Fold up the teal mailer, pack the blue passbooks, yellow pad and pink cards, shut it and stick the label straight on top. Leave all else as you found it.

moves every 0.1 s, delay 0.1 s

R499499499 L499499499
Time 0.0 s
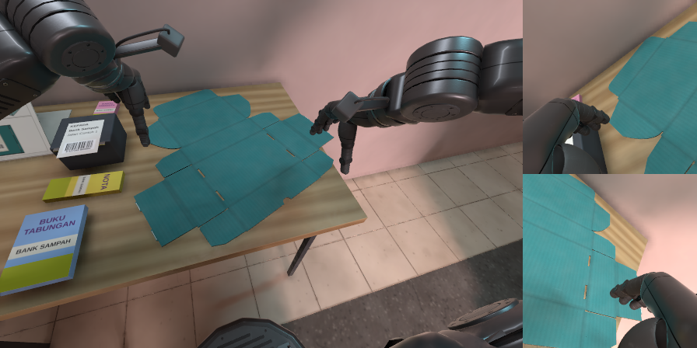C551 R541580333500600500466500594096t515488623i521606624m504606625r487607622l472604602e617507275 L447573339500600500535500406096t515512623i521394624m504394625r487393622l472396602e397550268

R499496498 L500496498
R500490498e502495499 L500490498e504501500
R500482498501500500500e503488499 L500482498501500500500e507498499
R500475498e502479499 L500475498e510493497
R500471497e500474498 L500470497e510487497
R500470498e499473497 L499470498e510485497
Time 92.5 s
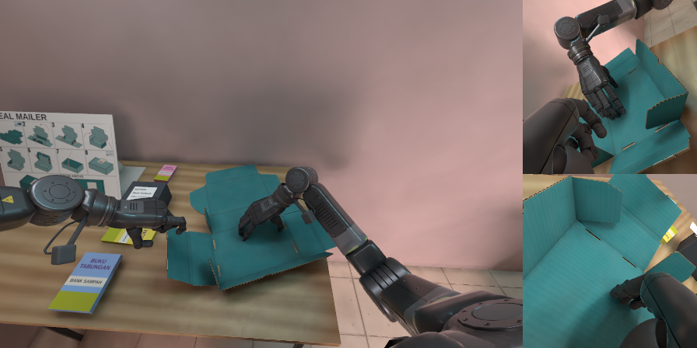C543 R503651345497600501403498474096t515491622i521606624m504606625r487607622l472604602e570624296 L445618320513599505409514461036t517488613i516415616m506456583r490460566l479461560e380535255

Lt498521506i506484505m501445534
Lt500513501i504494501m501452515
Rm500490502 Lt499506499i504499500m501474502
Lm501489500
hold
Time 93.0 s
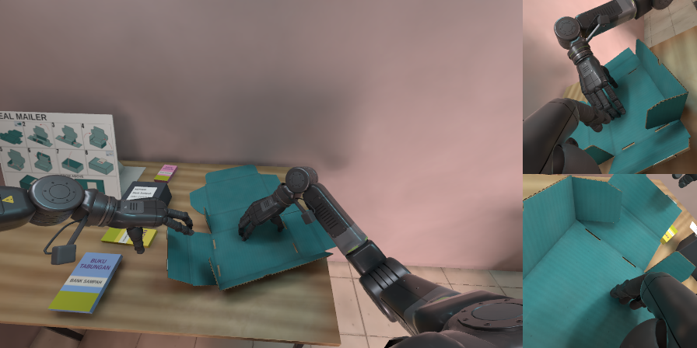C543 R503651345497600501403498475096t515491622i521606624m504606625r487607622l472604602e570624296 L445618320513599505409514461096t516512623i523395625m506396626r490460566l479461560e381535255

hold
R514493498499501497500 L523502507499500504500t499498501i500503501m500503500
R525477496499503498500 L546504514497500507500t499492501i500509501m500508500
R536463499499506503500t500499501e523496495 L563506518496501509500t500488501i500512501m500511500
R541460502499509509500t501496501m500505499e525497489 L564507519497500508500t500487501i500511500m500511500
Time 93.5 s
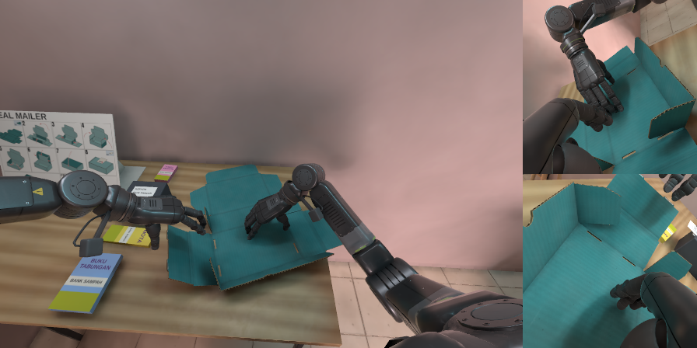C543 R509646344499600500403499477094t514492622i521606624m504597627r487607622l472604602e574623295 L456619323508600502408508461092t515508624i524402626m507399626r490460566l479461560e387531262

R544467506499512516500m500509498e526501481 L561510518498500506500i500510500m500511500
R543474509499515522500e524504474 L557513518i500510500m500512500
R543480509498516525500e519507469 L547524516500500501500t500497498i500510500m500512500
R544483505499517525500e514509464 L536535513t500492500i500510500m500512500
R543488492500518522500m500501500 L520546507t500490500i500504500m500505500
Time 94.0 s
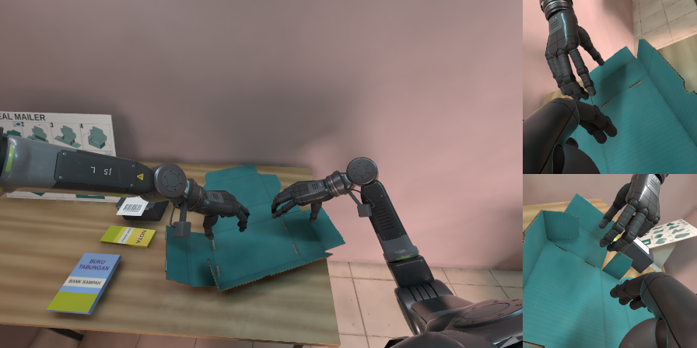C543 R527632348468595501405468499096t515488623i521606624m504606625r487607622l472604602e584624285 L481627332500600499408500462062t515495625i524418626m507418626r490460566l479461560e413528283

R541494479502519519500 L508550502t500489500i500505500m500505500
R538497467502518516500 L501547499t500500499i500503499
R533500462503517513500 L499539498t501490499i499509499m500509498r500500498l500499498
R521508461502516510500 L499530499t500497500i500501500m500501500r500500499l500500499
R506517464502515508500 L499521499t500492499i500503499m500503499
